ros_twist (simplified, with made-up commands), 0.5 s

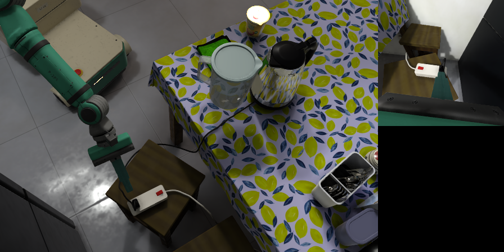R 736 -402 549, 66 -29 -70, -40 -91 0, 0. Camera 1053 -529 1622, -26 35 -90, 78 63 2

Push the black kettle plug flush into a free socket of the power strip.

twist: {linear: {x: 0.002, y: -0.003, z: 0.004}, angular: {x: 0.00, y: -0.01, z: 0.00}}
gripper: {position: 0.026}
